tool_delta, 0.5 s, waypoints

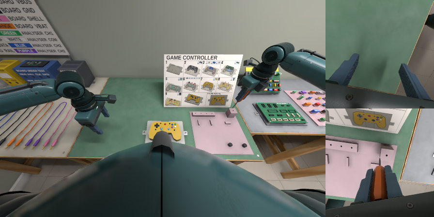R 380 379 369, -1 100 1, 94 1 35, 19. L -258 407 243, 0 100 0, -1 0 -100, 74. Base. Head 0 52. Camera 535, 0 78 62, 100 0 0

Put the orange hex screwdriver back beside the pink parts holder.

R498519509499500497481 L500500500 B500500500
